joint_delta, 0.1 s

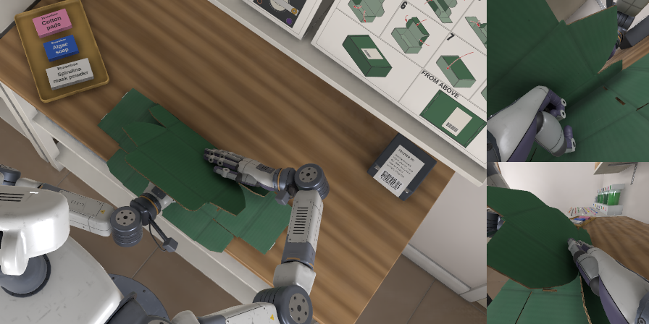R joints 45 27 -55 59 115 -85 -53, 477 -98 879, -62 30 -72, 23 95 20, 31, tips 55 104 74, 27 144 96, 3 154 101, -18 145 98, -40 123 86. L joints 12 19 -70 111 -52 -74 78, 448 -7 883, 60 -2 -80, -80 2 -60, 2, tips 13 -26 105, 21 -42 63, 6 -44 74, -10 -40 66, -21 -39 59. Torso joints 775. Base. Camera 64 -320 2385, 31 15 -94, 60 -80 7

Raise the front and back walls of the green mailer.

R521503504470498475487498t500500500i501499498m501498503r500500499l500501499 L501498497471478512528503t504502502i500500500m500500500l500500501 T499 B500500500
